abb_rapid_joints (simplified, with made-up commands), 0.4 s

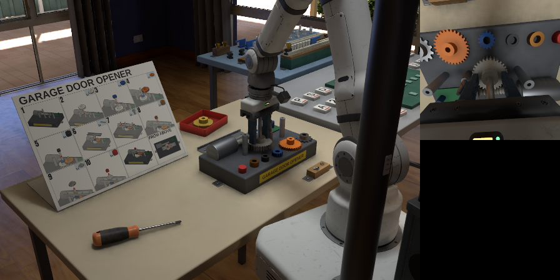R joints 3 18 124 0 37 -18, 476 -21 84, 1 0 -100, -25 97 0, 44. Torso joints 398. Base. Camera -491 636 645, 80 -41 -44, -47 -88 -3
MoveAbsJ [3.0,17.9,124.4,0.4,37.4,-18.1], v10, fine, tool0;
g_MoveTo 44.0;
Set_torso [398.0];
Set_base [0.0,0.0,0.0];

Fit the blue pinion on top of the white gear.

MoveAbsJ [3.3,14.2,124.1,0.4,41.3,-18.3], v80, fine, tool0;
g_MoveTo 41.7;
